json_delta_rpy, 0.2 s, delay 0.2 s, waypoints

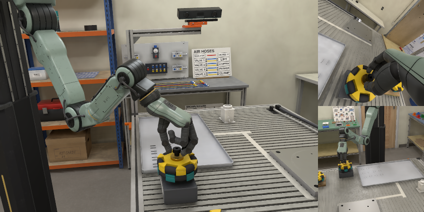R 623 -262 154, -1 -1 -100, 100 -9 0, 27, tips 19 33 149, 31 79 150, 8 79 149, -13 49 79. Base. Camera 687 -980 517, -15 94 -30, 99 14 -4

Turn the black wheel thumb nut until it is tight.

{"arm": {"position": {"x": -0.3, "y": -0.5, "z": -0.4}, "rotation": {"roll": 0.4, "pitch": -0.1, "yaw": 40.1}, "thumb": {"thumb_x": 0.2, "thumb_y": 0.1, "thumb_z": 0.0}, "index": {"index_x": 0.0, "index_y": 0.1, "index_z": 0.0}, "middle": {"middle_x": 0.0, "middle_y": 0.0, "middle_z": 0.3}, "ring": {"ring_x": 0.0, "ring_y": 0.1, "ring_z": 0.1}}, "base": {"forward": 0.3, "left": 0.0, "turn_left": 0.0}}
